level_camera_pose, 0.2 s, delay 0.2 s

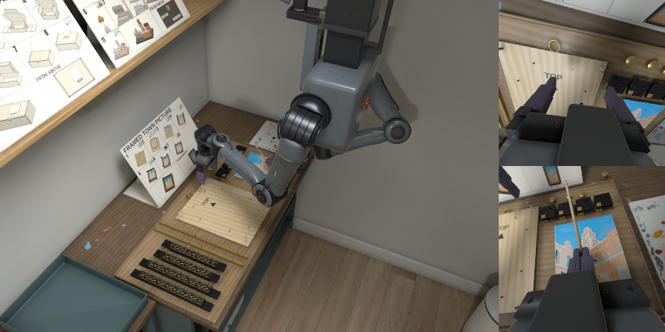R 114 1283 1426, -69 65 32, 43 1 90, 5. L -152 1266 1329, 0 100 0, 43 0 90, 94. Base. Camera 1370, 1 68 74, 100 -2 0
R528821607431565532543501590005 L462817582500600500543500590094 B500500500

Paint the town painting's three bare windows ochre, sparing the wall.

R528820607432566532543501590000
